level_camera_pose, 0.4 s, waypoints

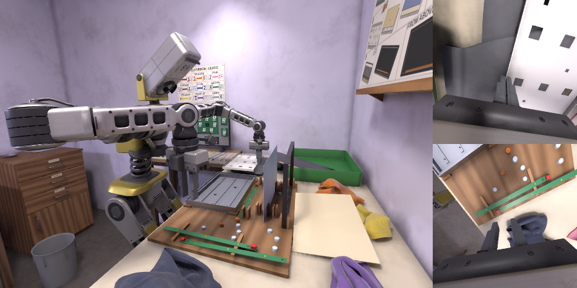R -82 239 527, 0 100 0, 79 0 -61, 26. L 241 358 1214, 0 100 0, -93 0 38, 1. Base. Camera 401, -1 20 98, 100 4 0
R480560382500600500579500439026 L560590553500600500407500538001 B500500500

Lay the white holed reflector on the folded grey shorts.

R479560382 L560589553500600501407500538017
